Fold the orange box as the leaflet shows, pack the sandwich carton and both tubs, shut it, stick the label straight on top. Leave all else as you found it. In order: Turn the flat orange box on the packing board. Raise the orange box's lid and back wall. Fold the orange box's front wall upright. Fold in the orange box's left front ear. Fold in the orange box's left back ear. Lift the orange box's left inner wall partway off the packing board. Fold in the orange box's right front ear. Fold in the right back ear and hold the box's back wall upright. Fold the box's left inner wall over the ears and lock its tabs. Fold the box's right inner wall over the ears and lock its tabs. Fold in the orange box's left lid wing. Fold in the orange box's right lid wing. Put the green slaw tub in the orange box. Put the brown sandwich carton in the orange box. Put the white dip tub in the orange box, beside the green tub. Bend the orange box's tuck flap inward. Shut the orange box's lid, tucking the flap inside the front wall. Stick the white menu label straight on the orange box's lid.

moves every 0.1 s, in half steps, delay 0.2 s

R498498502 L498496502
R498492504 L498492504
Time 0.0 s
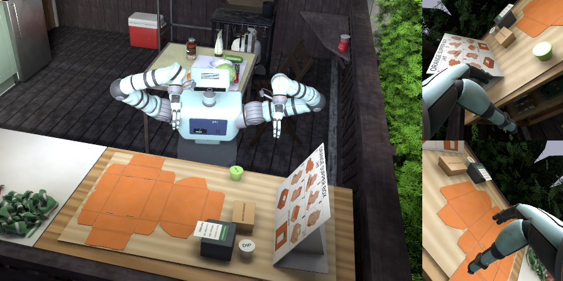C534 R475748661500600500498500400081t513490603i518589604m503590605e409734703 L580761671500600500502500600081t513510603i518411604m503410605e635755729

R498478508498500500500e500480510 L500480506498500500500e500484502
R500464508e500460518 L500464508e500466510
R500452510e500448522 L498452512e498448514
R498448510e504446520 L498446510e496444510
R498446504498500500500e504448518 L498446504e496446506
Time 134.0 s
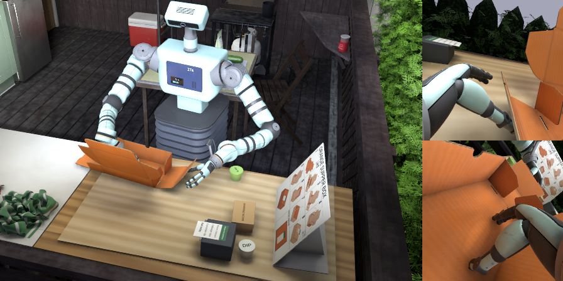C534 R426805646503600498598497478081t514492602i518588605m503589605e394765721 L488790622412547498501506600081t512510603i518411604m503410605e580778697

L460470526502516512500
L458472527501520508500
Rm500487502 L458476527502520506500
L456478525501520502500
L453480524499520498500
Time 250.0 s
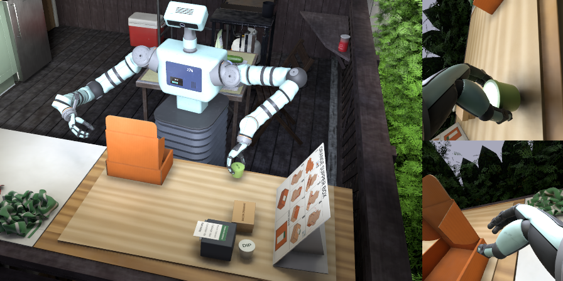C534 R380765663590538479477500403033t513516605i517563606m504562605e364769763 L540790644519594472583500556050t513495605i517433605m503433606e601707702

L414450527500528500500
L400474529500526500500
L396482530501526502500e481572437
L394484531501526502500e472572429
L395484533500524500500t499483499e453572421
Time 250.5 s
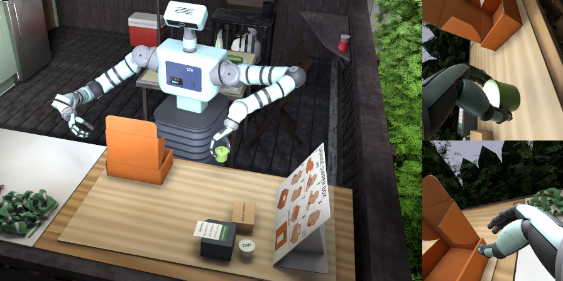C534 R380766663590538479477500403033t513516605i517563606m504562605e364769763 L516778650511594468594500533050t513495605i517433605m503433606e599714695

L395482533500524500500
L393482533501526502500
L394484531499526503500
L394488525498524501500
L394492516500524500500
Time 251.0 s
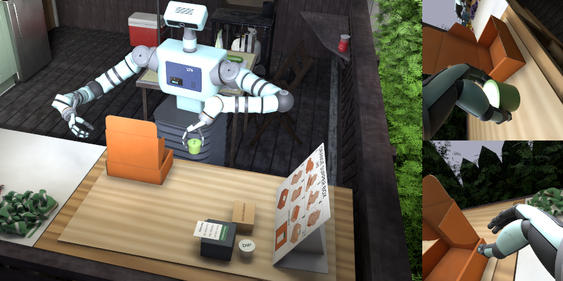C534 R380765663590538479477500403033t513516605i517563606m504562605e364769763 L487775658503594466600500509049t512495605i517433605m503433606e582731674

L391496509501526502500
L391498502501526502500
L392502500499524503500
L395508501499522503500
L401524499499516503500
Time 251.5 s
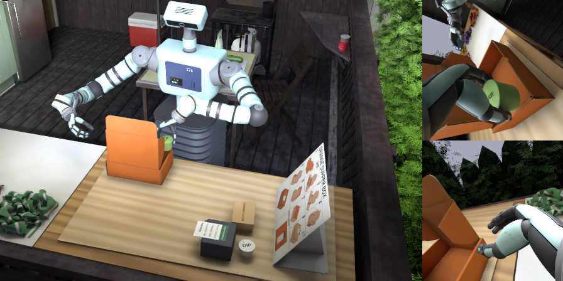C534 R380766663590538479477500403033t513516605i517563606m504562605e364769763 L459774660497594466599499488049t512495605i517433605m503433606e558738662

L406542496499510503500
L414558489499506503500t501483499
L423568479
L433562463
L443554449
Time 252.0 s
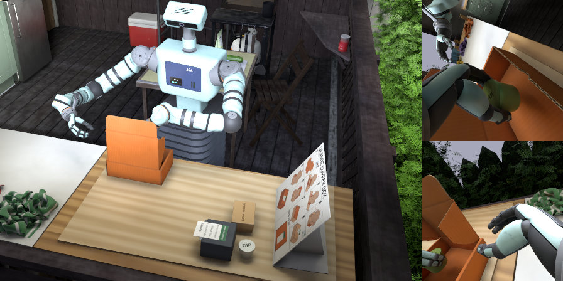C534 R380766663590537479477500403033t513516605i517563606m504562605e364769763 L430788658493594467597499476050t512495605i517433605m503433606e528748661

L461544452
L478534465t501487499i500508499m500505499
L493518479t500496500i500503500m500502500
L503504491t500501500i500499500m500499500
Lt500501500i500499500m500498500
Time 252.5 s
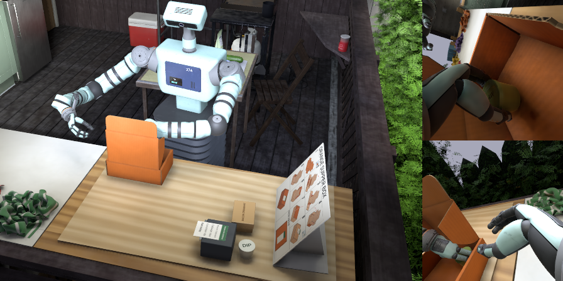C534 R379766663590537479477500403033t513516605i517563606m504562605e364769764 L419799648492594467597499476050t512496604i517433605m503433606e517753665

Lt500501500i500498500m500498500
Lt500502500i500498500m500498500
Lt500505500i500493500m500493500
Lt500511500i500486500m500486500
Lt500510499i500486500m500485500
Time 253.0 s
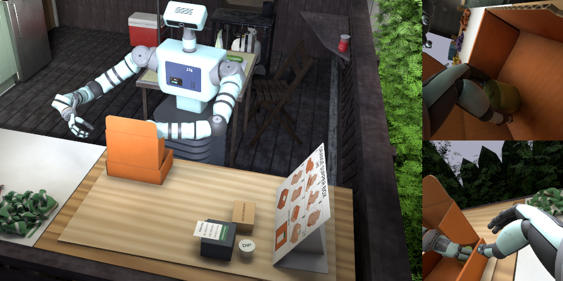C534 R380766663590537479477500403033t513516605i517563606m504562605e364769764 L419799648492594466597500477058t512500605i518429605m503429606e517754665

Lt500505499m500490499
Lt501500500
Li500499500
Lt500499500
hold
hold
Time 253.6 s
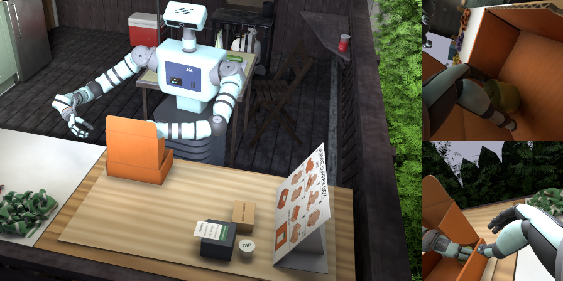C534 R380766663590537479477500403033t513516605i517563606m504562605e364769763 L419799647492594466597500477081t513508604i518414605m503414605e517754665

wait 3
Lm501499500
hold
hold
R493474523499500511500 L511452515
R484452546500502519500 L523410532
R480442555501502521500 L539406554502498499500m499500500
R482442554499500522500 L553422571502496499500
R482444552499500523500 L570440571504490501500
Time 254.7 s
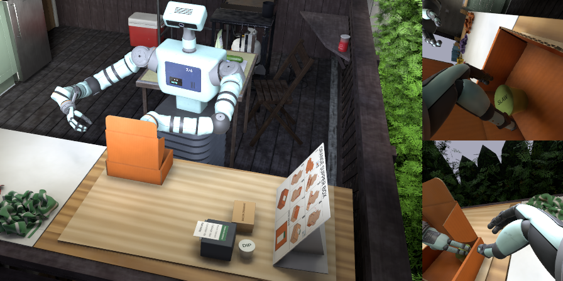C534 R377760669586546478476498403033t513516605i517563606m504562605e361766768 L422788652492594466597500477081t513507604i518414605m504414605e520749663

R481444551501500523500e480458536 L582450563507486502500
R481444551501500521500 L587442541509482501500
R481444551501500521500 L589430515511480501500
R482444552501500523500 L587422494511480501500
R482444552501500523500 L582416481509482501500
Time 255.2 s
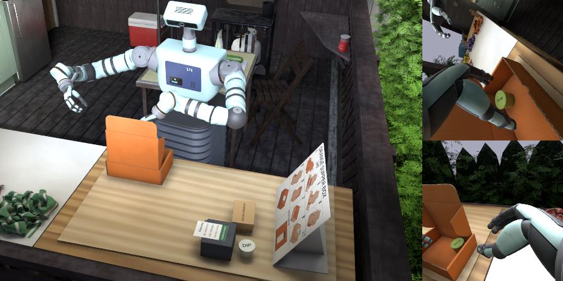C534 R370745683574563477476493403033t513517605i517563606m504562605e355754780 L442771667494595470599503489081t513507604i518414605m503414605e536740659

R482446552501500521500 L580414475508482499500
R482444552501500521500 L580414473508480499500
R482444552501500523500 L580414473509480501500
R481446551501500523500 L580414473509482501500e570448532
R481444551499502522500e501476515 L580412473509482501500e564454535
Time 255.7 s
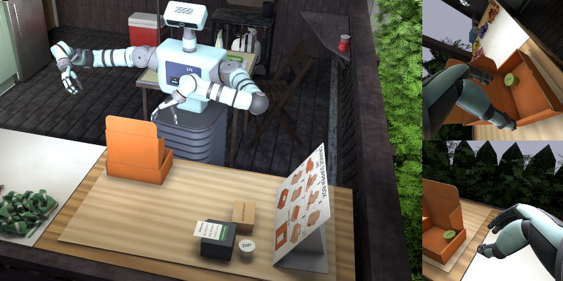C534 R363730699557578476477488403033t513517605i517563606m504562605e352737794 L466747661497597477599505509081t513507604i518414605m503414605e562719663

R482444552499502522500e503472522 L580412473509480501500
R482446552501500523500 L580414473509480501500
R483450550503500520500 L575420477507482502500
R489468531500500513500 L548448486504488501500
L520480496
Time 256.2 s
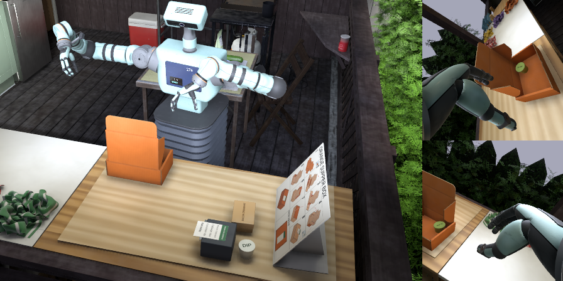C534 R357716713540588476479483404033t513517605i517563606m504562605e353729801 L486724654498599484596506527081t513507604i518414605m503414605e578708674

hold
R500498500
hold
B501501501
B505507511
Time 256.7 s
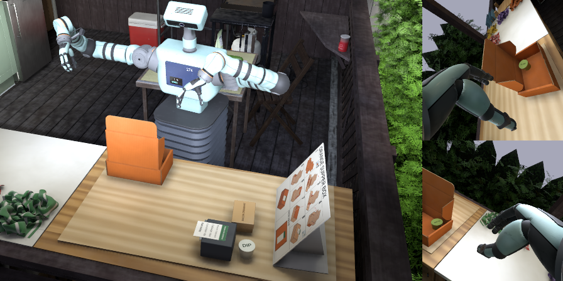C534 R356715713538589476479482404033t513517605i517563606m504562605e353729801 L488722653499599485596505529081t513507604i518414605m503414605e579707675

B513517528
B520527543
B523532550
B522531548
B517524537
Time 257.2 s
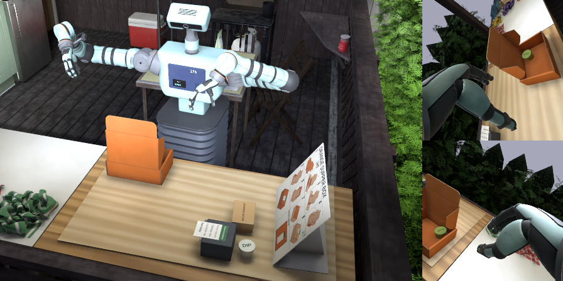C534 R367715694541589479489482402033t513517605i517563606m504562605e355728783 L505722646501599485592505538081t513507604i518414605m503414605e591707676

B509512519
hold
hold
hold
hold
